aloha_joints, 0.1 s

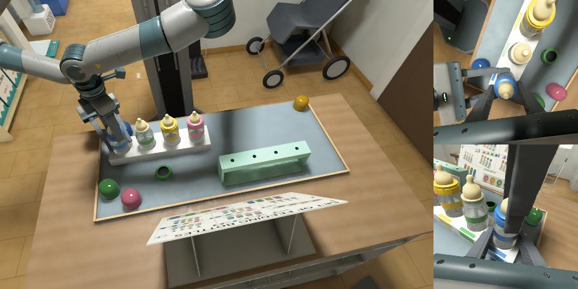R joints 42 51 -98 120 -27 -47 89, 524 -148 67, 74 42 -53, 49 -87 0, 57. L joints 80 -4 -105 83 81 -74 37, 525 -148 132, 0 0 -100, 80 60 0, 56. Torso joints 875. Base. Camera 1077 115 764, -59 8 -80, 12 99 1
[1.396, -0.073, -1.839, 1.451, 1.416, -1.300, 0.649, 0.44, 0.732, 0.896, -1.717, 2.092, -0.470, -0.821, 1.558, 0.45, 0.875, 0.000, 0.000, 0.000]

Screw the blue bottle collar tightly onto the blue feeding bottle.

[1.420, -0.076, -1.869, 1.459, 1.440, -1.271, 0.046, 0.36, 0.733, 0.896, -1.716, 2.093, -0.472, -0.826, 1.556, 0.42, 0.874, 0.000, 0.000, 0.000]
